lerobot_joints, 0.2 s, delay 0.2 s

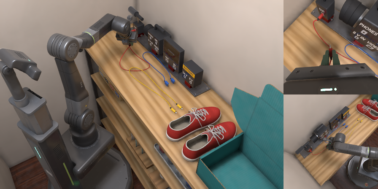R joints -8 10 85 8 56 -15, 551 32 89, 47 18 -86, 36 -93 0, 10. Torso joints 249. Camera -485 -848 1110, 54 42 -73, 59 -81 -3
{"j1.pos": -8.4, "j2.pos": 10.1, "j3.pos": 84.8, "j4.pos": 7.8, "j5.pos": 55.7, "j6.pos": -15.2, "grip.pos": 9, "t1.pos": 249.1}

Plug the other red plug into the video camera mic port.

{"j1.pos": -7.2, "j2.pos": 9.9, "j3.pos": 84.7, "j4.pos": -2.6, "j5.pos": 54.9, "j6.pos": 4.9, "grip.pos": 0, "t1.pos": 249.1}
